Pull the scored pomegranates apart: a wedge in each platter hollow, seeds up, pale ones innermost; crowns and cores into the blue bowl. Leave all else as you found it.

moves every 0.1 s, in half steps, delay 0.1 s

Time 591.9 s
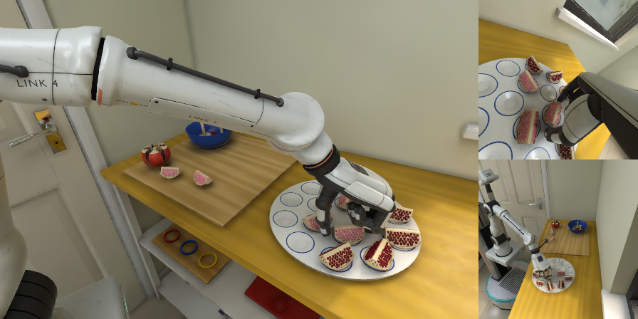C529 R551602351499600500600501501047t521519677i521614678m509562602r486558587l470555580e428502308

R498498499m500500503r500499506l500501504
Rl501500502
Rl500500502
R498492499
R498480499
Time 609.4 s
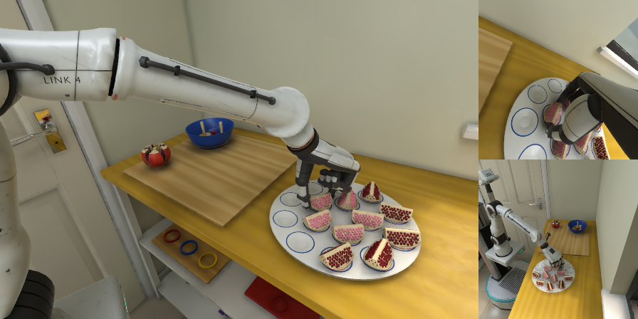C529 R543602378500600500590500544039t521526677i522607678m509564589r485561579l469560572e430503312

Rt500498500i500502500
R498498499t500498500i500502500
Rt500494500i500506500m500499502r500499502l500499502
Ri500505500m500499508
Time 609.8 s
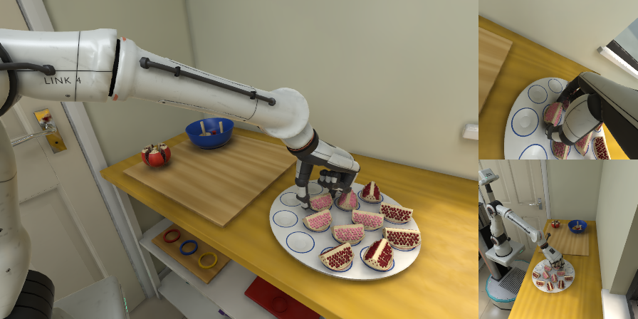C529 R543602378500600500590500544042t521523677i522610678m509564589r485561579l469560572e430503312

Rm500499508r500497508l501497507
R498496499m500500509r500498505l502496506
R498488499m500500508r501496506l501498507
R498476499r501498505l501500505
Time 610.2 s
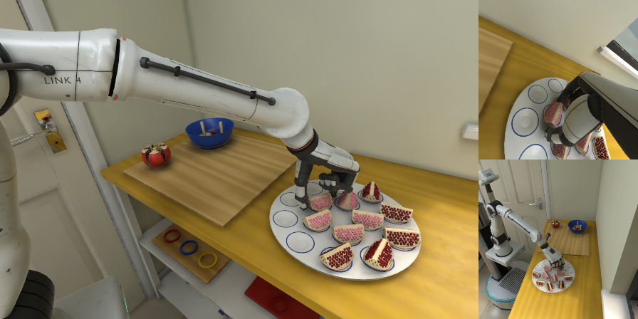C529 R543601378500600500590500543048t521519677i522614678m509562602r486557587l469555580e430503312

R496462500m500500504l500501504
R493456503r500500503l501500503
R493462503r499501502
R492476502r499501502
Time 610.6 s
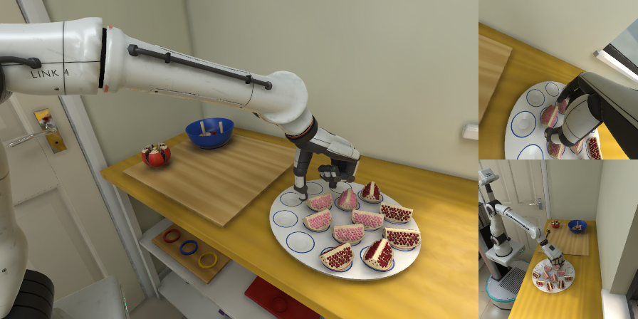C529 R542594379500600500590500544048t521519677i522614678m509562605r486556592l470556584e428502311

hold
R498494499r500501501
hold
hold
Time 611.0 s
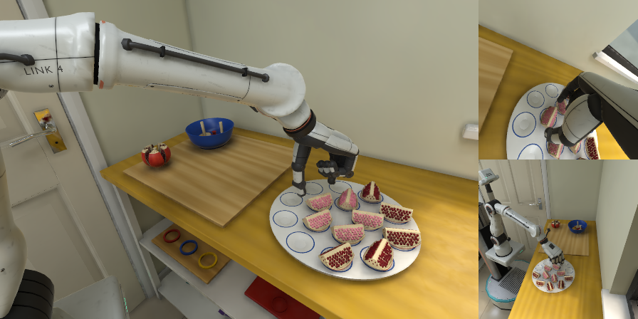C529 R541592379500600500590500544048t521519677i522614678m509562605r486557594l470556585e426502311

hold
Rt500497501i501506501m500499506
Rt500486502i504516502m499501528
Rt500475500i507527500m498531558
Rt501477499i508525498m499577561
Rt500481497i508513498m501573538
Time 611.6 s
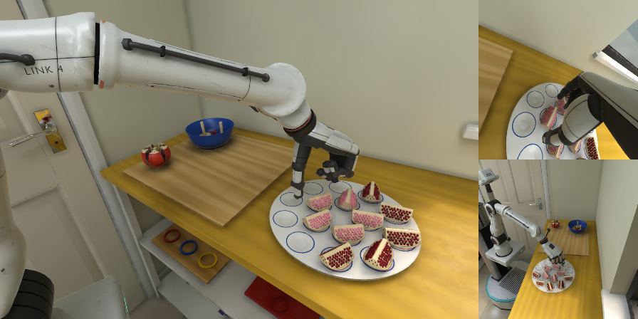C529 R541592379500600500590500544088t521499678i527638679m507578656r486557594l470556585e427502311

Ri505507499m502549511
Rm501521500
Rm501510499
Rt500499500
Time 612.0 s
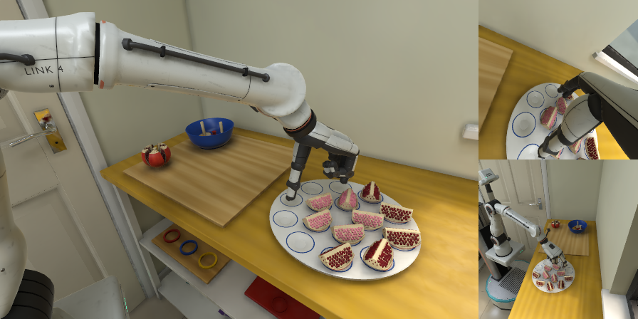C529 R541592379500600500590500544136t521485675i534648677m508647679r486557594l470556585e427502311

hold
hold
R489492503500498500500t500503501i500496501m500497500
R479484508500496500500t500508502i500491501m500491500
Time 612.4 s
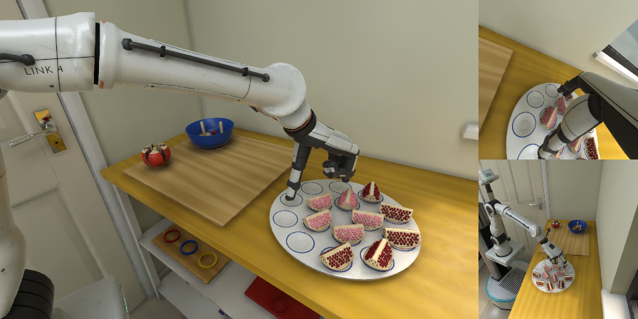C529 R541592379500600500590500544136t521484675i534648677m509649678r486557594l470556585e427502311

R464472518500492500500t500513501i500489500m500488500
R449462528500488500500t500512500m500488500
R432454536500486500500t500510499i500492499m500488500
R423452540500484500500t500510500i500489500m500488500
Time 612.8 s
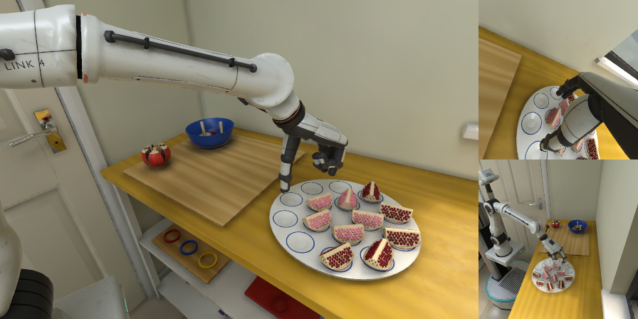C529 R532585384500600500587500550114t521499677i533634678m509635678r486557594l470556585e419500308

R418458544500482500500t500513500i500489500m500488500
R412470545499482502500t500513500i500489500m500488500
R410484546501482503500t500511500i500489500m500488500
R407492550501482503500t500510500i500489500m500488500
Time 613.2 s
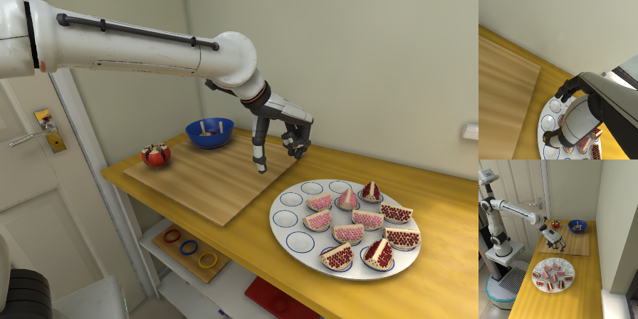C529 R514578394501600499580500561083t521514677i533619678m509618678r486557594l470556585e411499304

R407498550501484503500t500510500i500488500m500488500
R405498550501482503500t500509500i500488500m500488500
R405500550501482503500t500509500i500488500m500488500
R406498551502482501500t500509500i500488500m500488500
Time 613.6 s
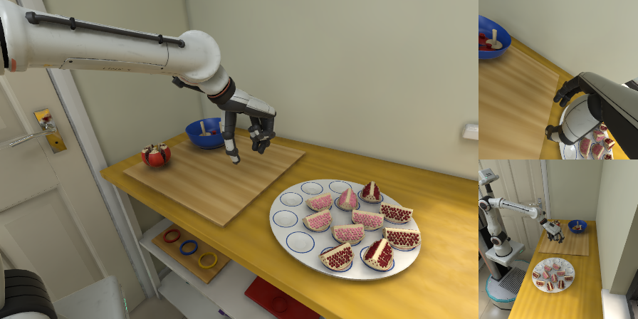C529 R496577404501600499572500569059t521525677i533606678m509605678r486557594l470556585e407499301

R407500550501484503500t500510500i500493500m500495500
R405498550501482503500t500510500i500494500m500495500
R406498551501482503500t500500499i500498500m500498500
R406500551502482504500t500503499i500495499m500494499r500500497l500500497
